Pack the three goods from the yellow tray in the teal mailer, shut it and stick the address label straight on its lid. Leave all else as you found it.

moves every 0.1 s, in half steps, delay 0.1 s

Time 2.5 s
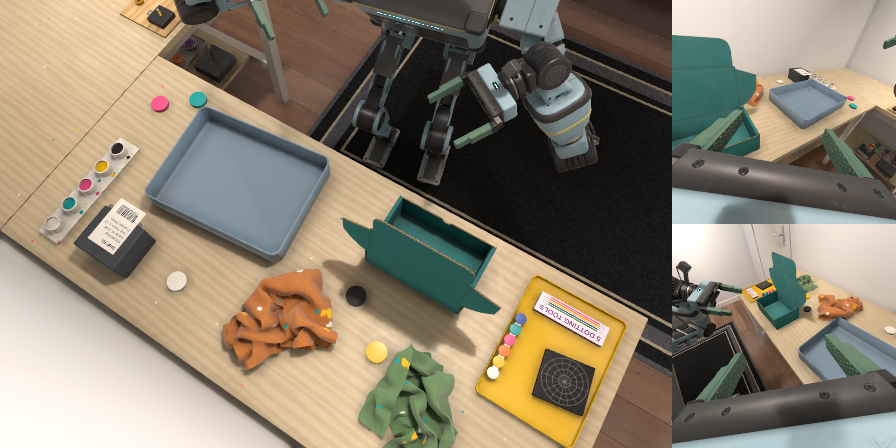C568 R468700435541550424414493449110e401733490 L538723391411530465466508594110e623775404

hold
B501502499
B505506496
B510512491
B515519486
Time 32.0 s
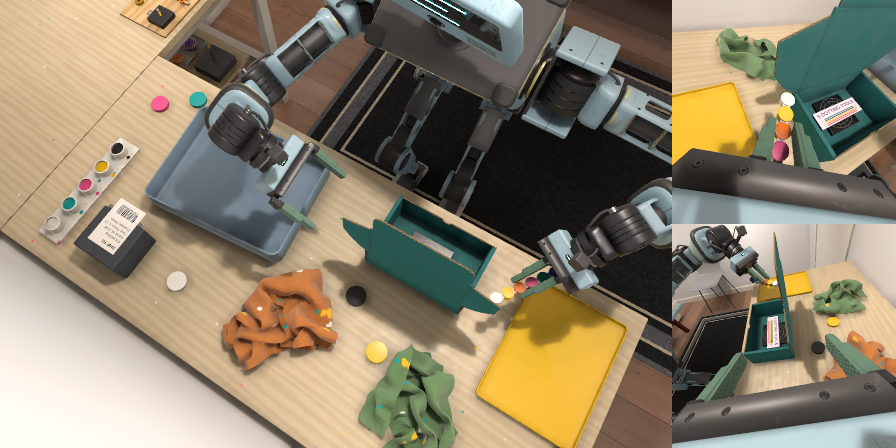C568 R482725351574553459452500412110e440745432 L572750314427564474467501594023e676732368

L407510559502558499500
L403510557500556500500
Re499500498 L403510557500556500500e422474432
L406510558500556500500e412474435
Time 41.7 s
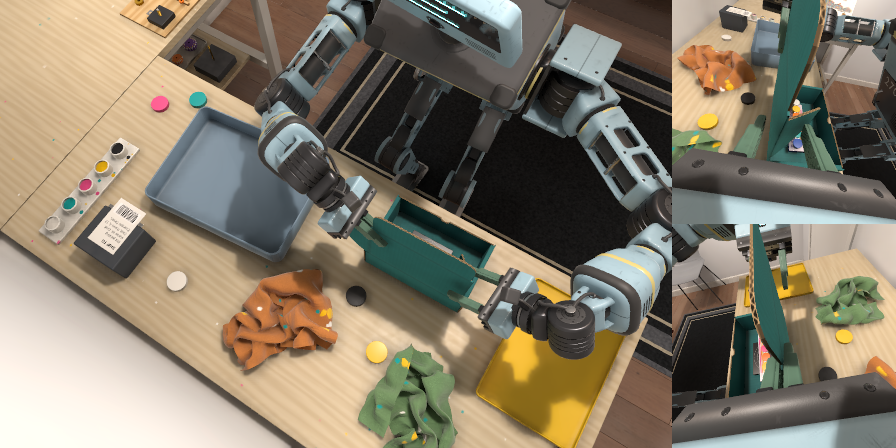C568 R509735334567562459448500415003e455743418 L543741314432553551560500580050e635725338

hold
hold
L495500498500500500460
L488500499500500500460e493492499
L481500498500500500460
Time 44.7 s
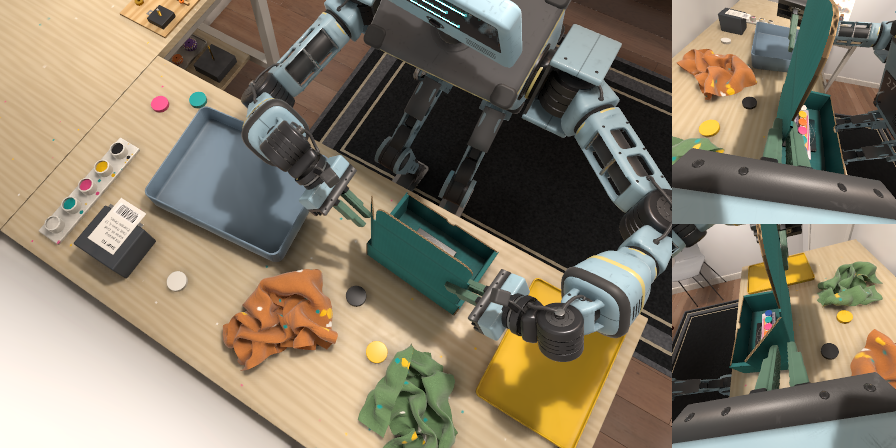C568 R501738346566562458447499415012e445750428 L539741313432552552561501579007e632725336

R544510511496504502500 L508504520474496516500
R540512516495504503500 L509508531468498521500
R531518520493506504500 L512512532465500523500
R526522525493506504500 L512514532465500523500
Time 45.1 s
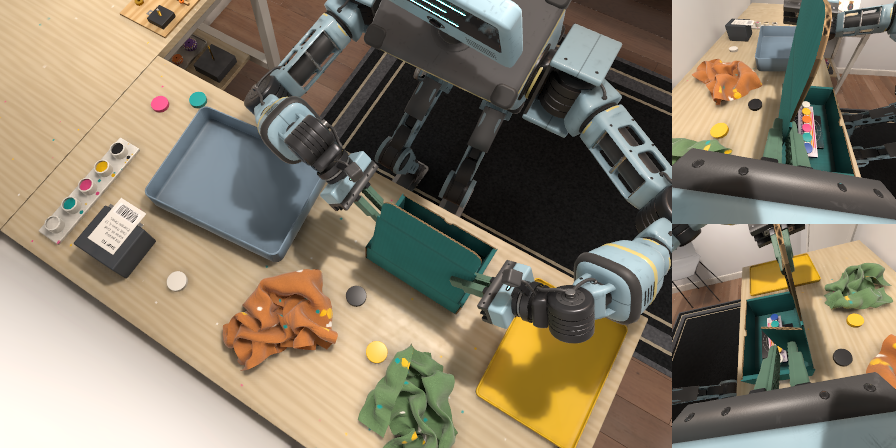C568 R510740349564562454444497417013e446753428 L542741316426553541558520579007e642726340

R521526523495508503500 L512518532465502523500e562510533
R520526521495508503500 L514520531465502523500
R517528520496508505500 L513524529466502522500
R515530517496506505500 L512526528466502522500
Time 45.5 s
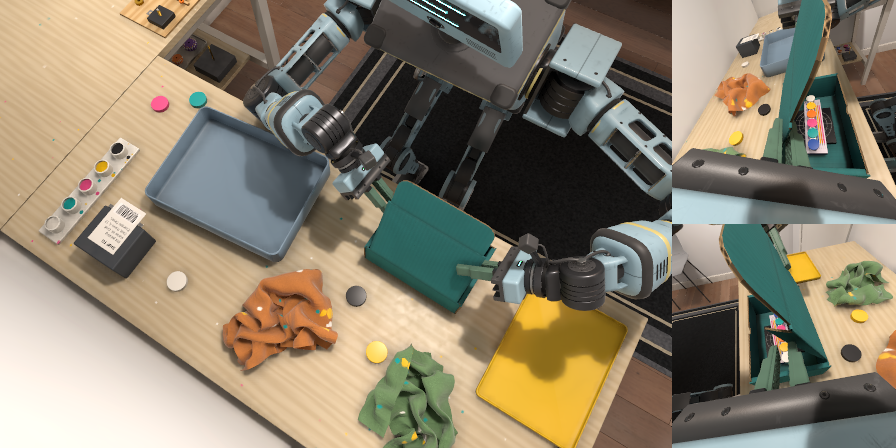C568 R514745354559561448439491421012e444758431 L545744322417548527551550570007e655729347

R515532515494506505500 L511528526464502521500
R512532514494508505500 L510530524464502521500
R497516520492504511500 L508526520471502517500
R472488528490494519500 L506520515481500512500
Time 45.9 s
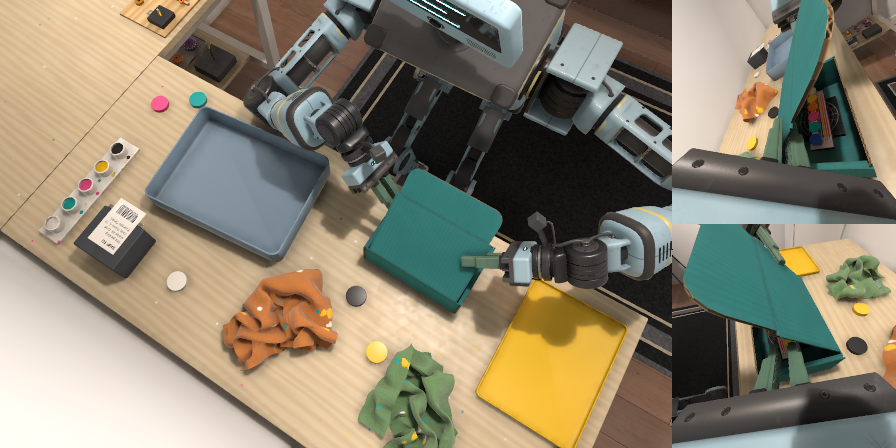C568 R517752358553562442435485425012e443762435 L548748327409539515541575552006e665733355

R464454534486486530500 L503514510489500506500
R477428539482478539500
R500414534480474544500
R521412527479474547500
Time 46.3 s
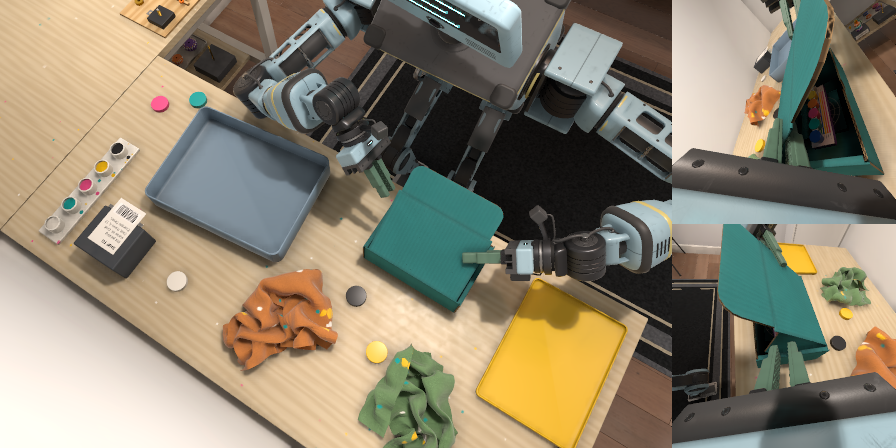C568 R511744366546565439448465423013e438753437 L549750328407534511535582545006e668733358

R546432506480474549500
R569458478478472549500
R589480454479472547500
R599494442478474545500
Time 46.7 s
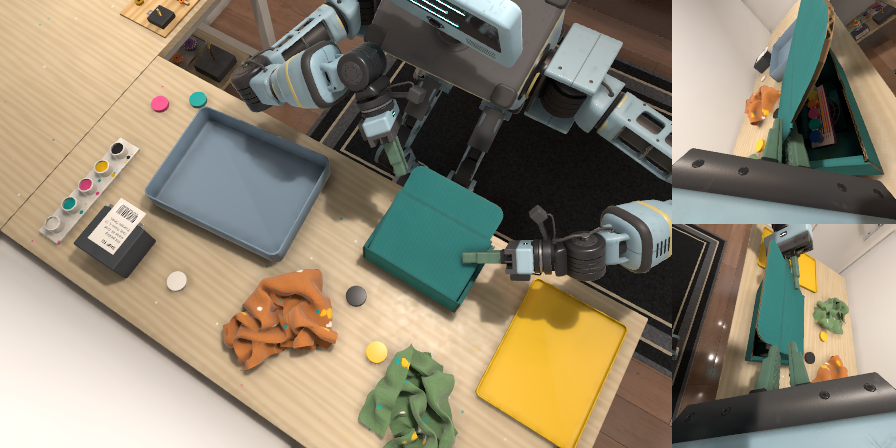C568 R520729367534569437481439423013e444734427 L549750329407535511535582545006e668733358

R600500437479476542500
R602502436483480536500
R590506442488486524500
R573510453493492513500
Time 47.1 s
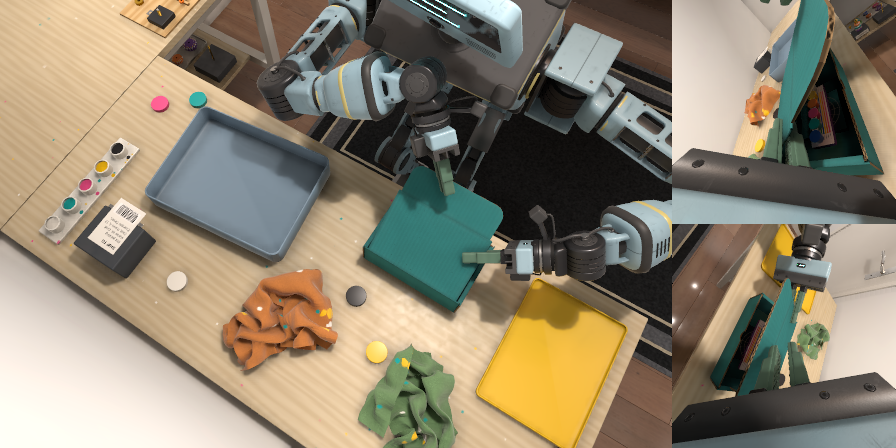C568 R542728354524569432515428432013e462722413 L549750329407535511536582545006e668733358

R543508471
R518504486
hold
hold
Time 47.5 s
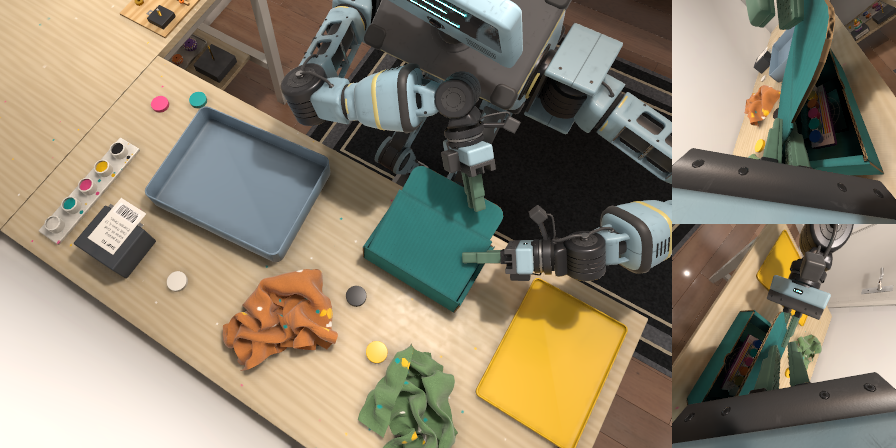C568 R553729348523569431522427435013e473720409 L549750329407535511536582544006e668733358

hold
R503508505500500500487
R506516511
R510528515
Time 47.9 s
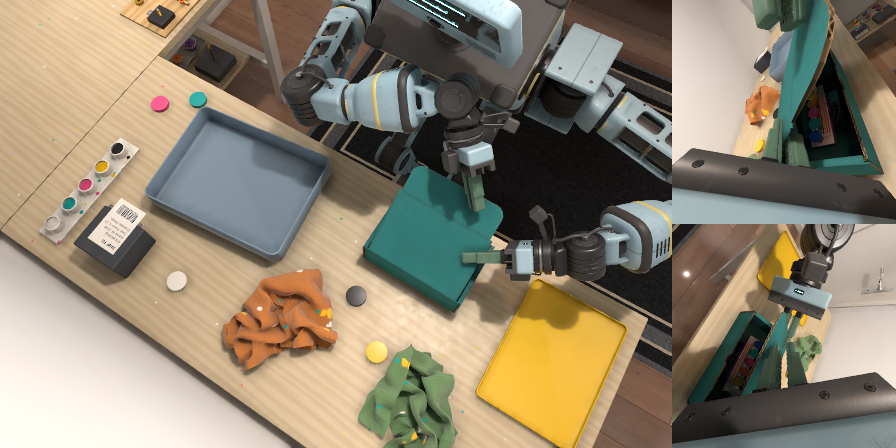C568 R553731349523568431522427435002e472720409 L549750329407535511536582545006e668733358

R511536517
R511544517
R508548516
R505548509
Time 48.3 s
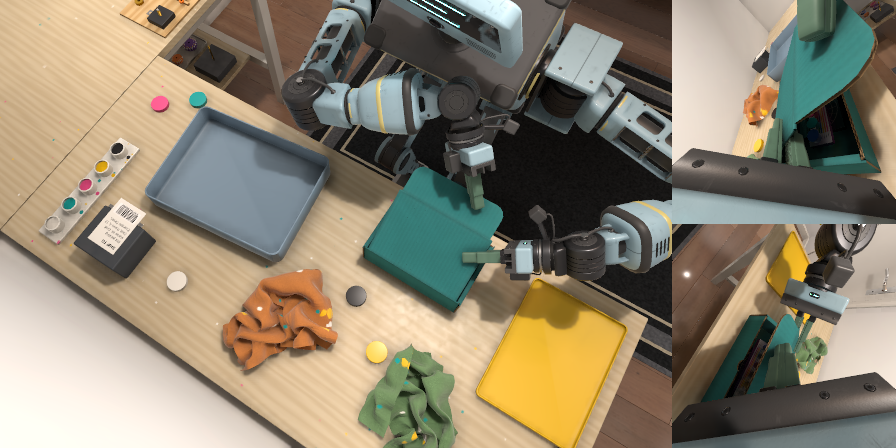C568 R556738352523568430521427436000e472724408 L549751329407536511537582544007e668733358

R501548502
R495546496
R492542488
R488536481
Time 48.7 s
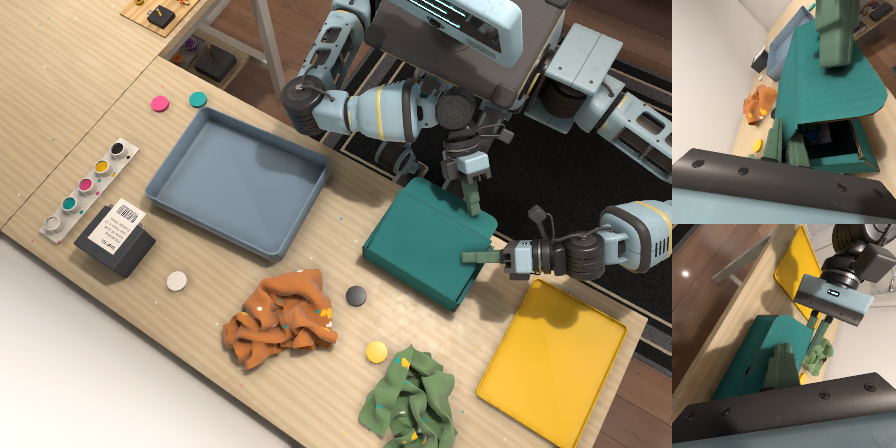C568 R555746351523567430521426436000e471729408 L549752329407536511537582543007e668733358

R486528478
R484520477
R483514475
R485514481 L500500504497502504500
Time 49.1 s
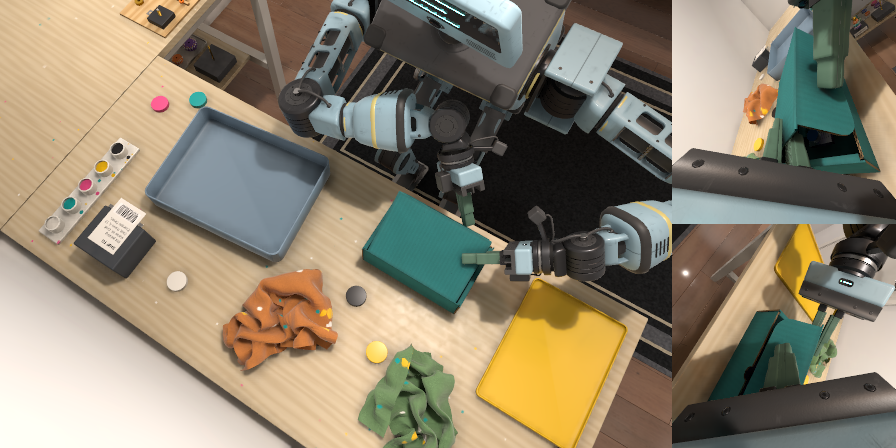C568 R553750347523568430522427436000e469732409 L549751328407536510536582544007e668733358

R490514485 L503510510490504507500
R495520494 L506516512484502513500
R498524501 L507520514481502515500
R500522504 L507522514480504513500
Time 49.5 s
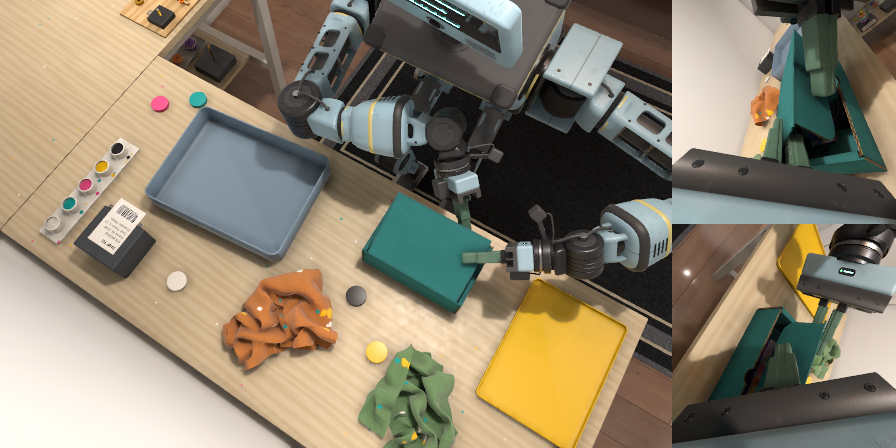C568 R552754346523568431522427435000e468734409 L549753329405530507530588537006e670734359

R504514507 L506522511480504510500
R507490519 L505516509488502506500
R511462530 L504512507
R498436526 L503508505497502499500
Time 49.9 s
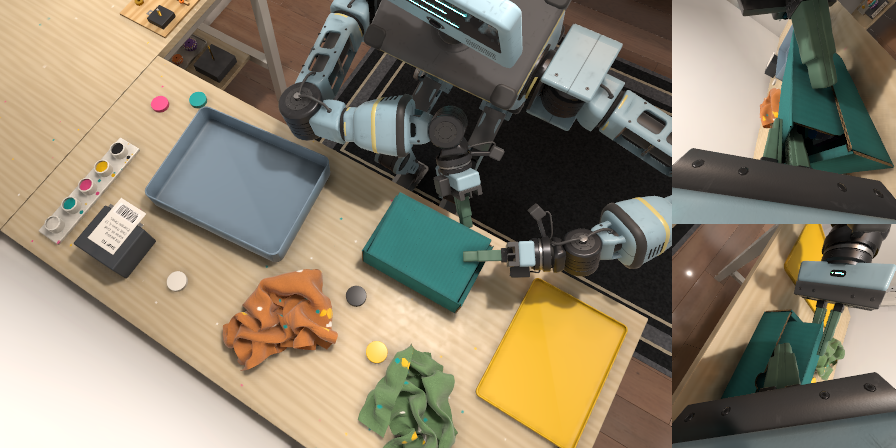C568 R553755349523569431522427435000e469735409 L550755330403523504523594526006e672735362

R480428513
R452446489
R434476473
R438510471
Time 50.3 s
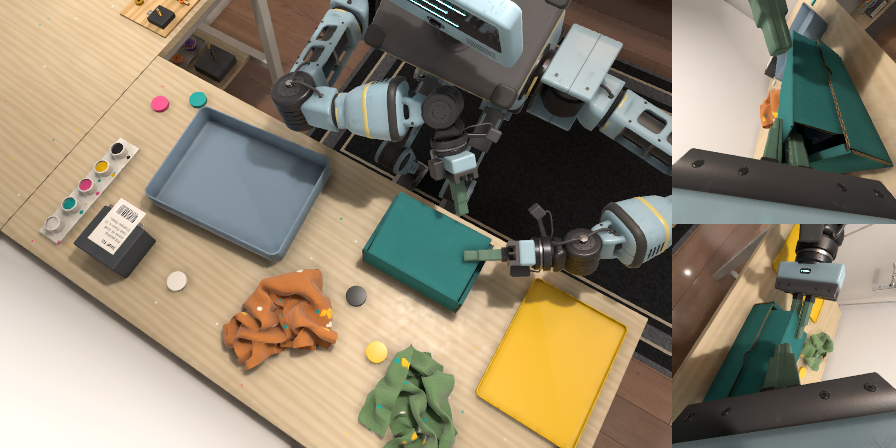C568 R547743350523568431522427435000e466728411 L550756331403523504523594525006e672735362

R458532479
R481536490
R494528497
R500512500
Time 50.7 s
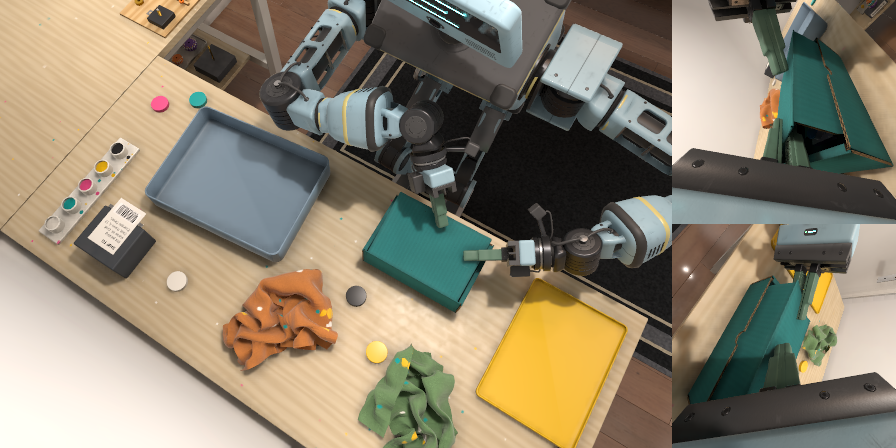C568 R539748347523568430522427435000e459733414 L550756331403523504524594525006e672735362

R500508500
hold
hold
L498502501502502499518
hold
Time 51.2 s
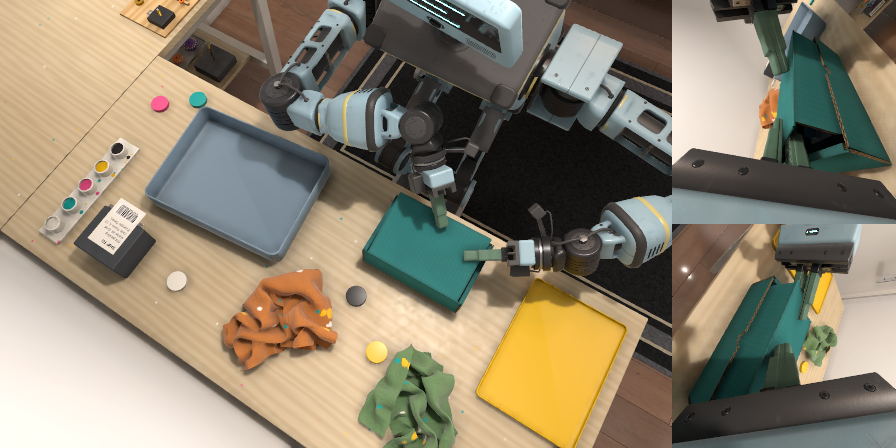C568 R539749347523568430522427436000e459733415 L550756331403524504524594525006e672735362

L500502500502500499500
L500500500
L502498499
L510498493
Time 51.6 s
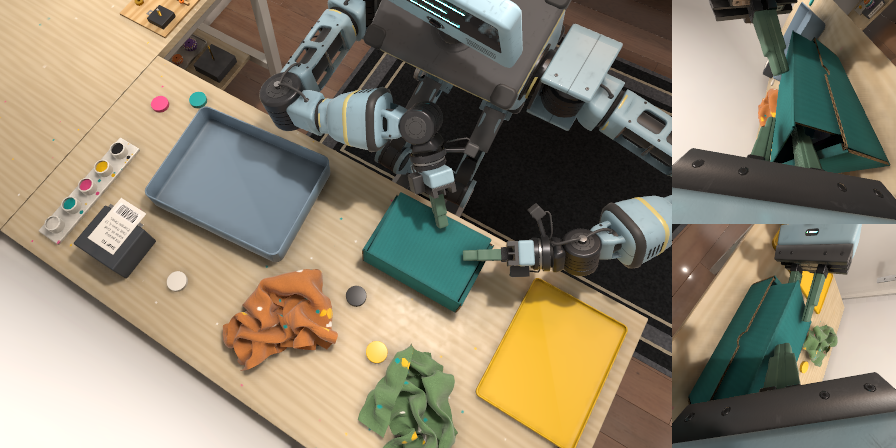C568 R539749347523568430522427436000e459733415 L550756331403524505525594526025e672735362

L523496484
L539494471
L550490461
L553480446
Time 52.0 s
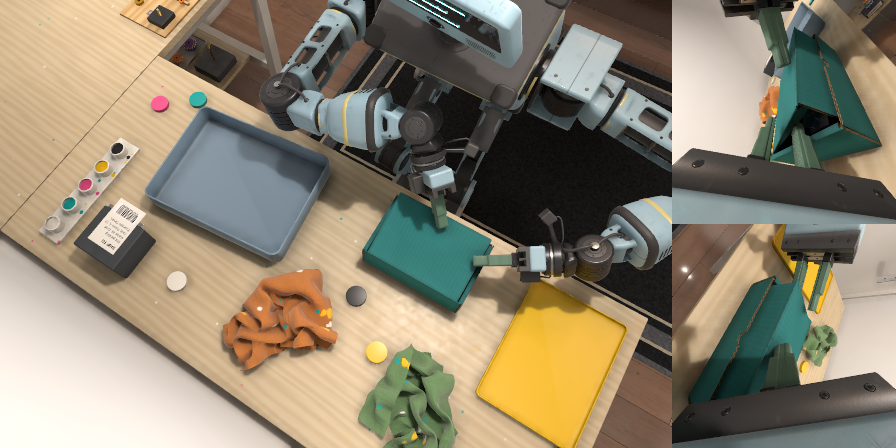C568 R539749347523568430522427436000e459733415 L556755327403524505525594526024e674734364

L551472438
L537476449
L520486469
R500506500 L508492485
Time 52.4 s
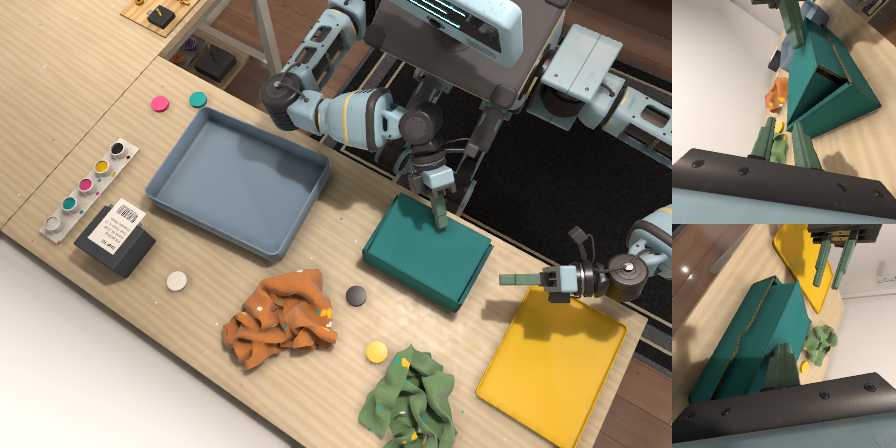C568 R539749347523568430522427436000e459733415 L566751316403524505525593526024e675733366

R501512502
R502520504
R504528507
R504534507
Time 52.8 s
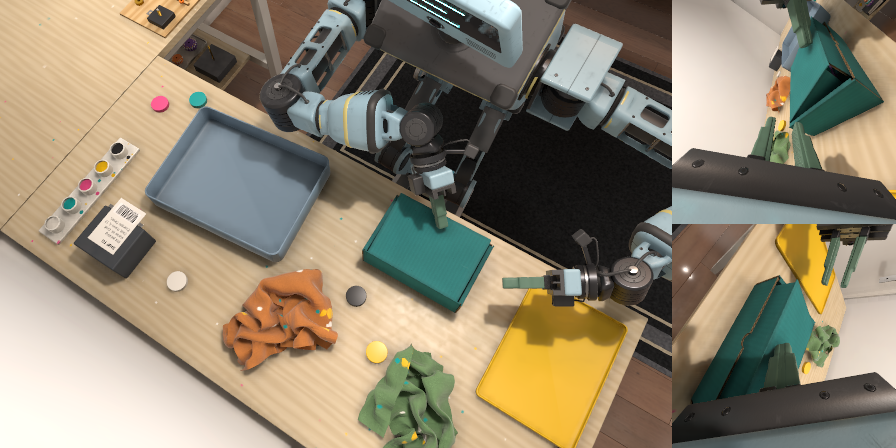C568 R540752347523568430522427435000e459735415 L566750315403524505524594526024e675733365

R504538507
R504538507
R503534505
R502526504
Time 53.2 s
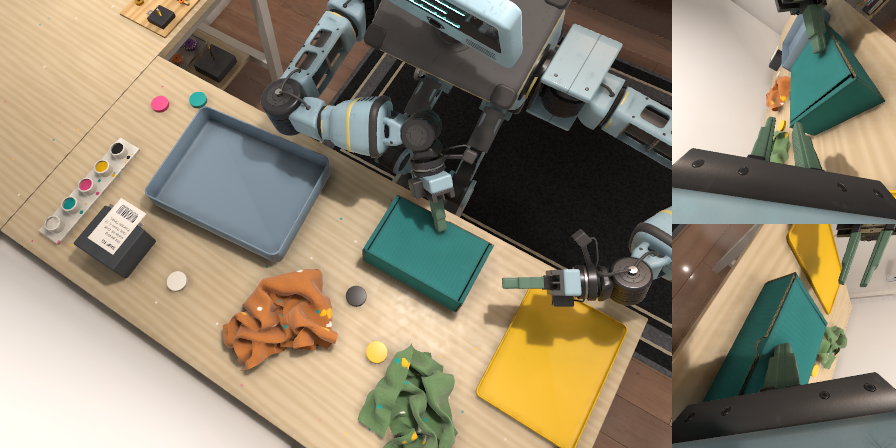C568 R540760349522568430522427435000e458739415 L566750315403524505524593526024e675733365

R501518502
hold
R501516502504498500500
hold
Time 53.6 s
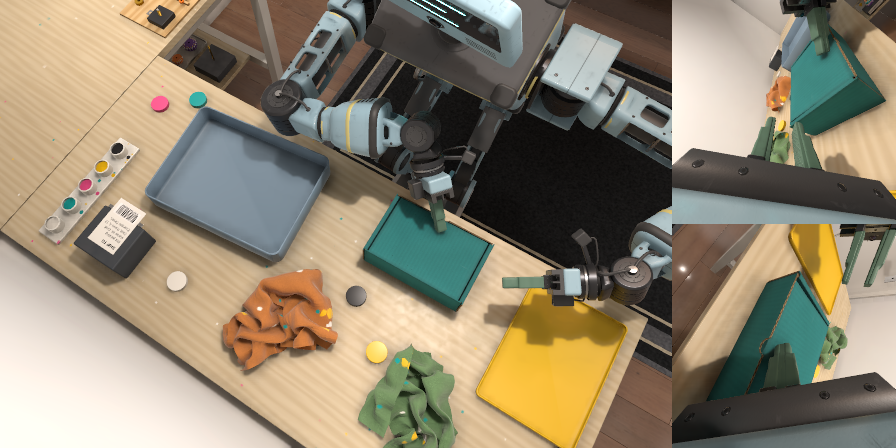C568 R540761349523567429521426437000e458741416 L566750315403524505524594526024e675733365

hold
R497496495504502500500 L499502498500500500476
R489474488504506498500
R467450483500510496500 L498500501502500499500
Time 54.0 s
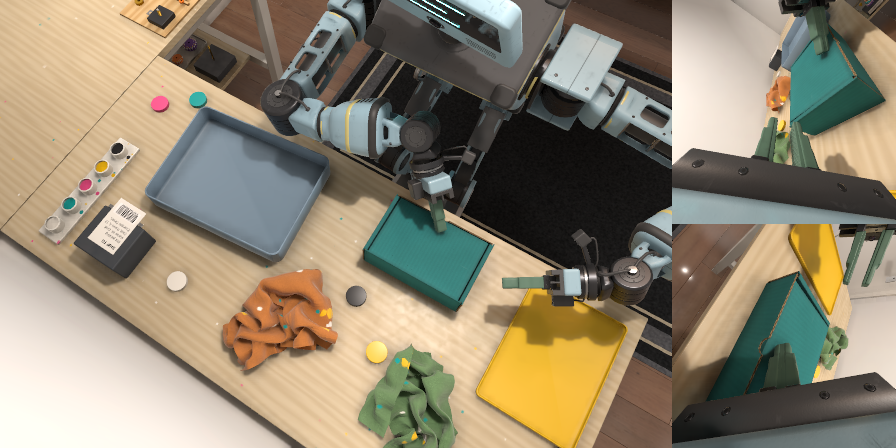C568 R540760348523568430521426436000e458741416 L566750315403524505524594526012e675733365

R444438488497510495500 L496498502507498496500
R414456504495510496500 L490496503519494488500
R393478519495510496500 L486496503530492480500
R383492527497510495500 L479494504540490473500
